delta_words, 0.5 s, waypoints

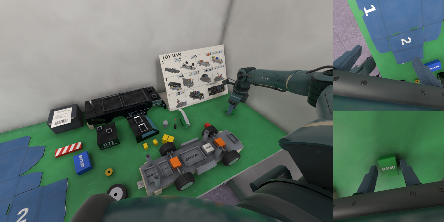R 356 494 546, 0 100 0, 66 0 75, 49. L -456 320 2, 0 100 -1, 8 1 100, 110. Base. Head -25 43. Camera 517, 0 68 73, 100 0 0

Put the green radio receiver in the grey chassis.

R right 1 up 1 cw 1 tipright 1 close 49 L right 0 cw 1 B500500500
